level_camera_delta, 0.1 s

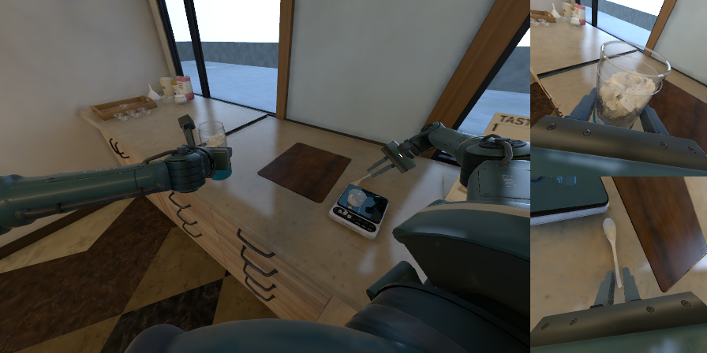R 420 412 553, -57 81 14, -54 -49 69, 16. L -142 260 448, 0 35 94, 100 0 0, 67. Base. Camera 445, 0 62 79, 100 0 0

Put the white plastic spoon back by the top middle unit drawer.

R510486497500500500500 L500499499500500500490 B500500500
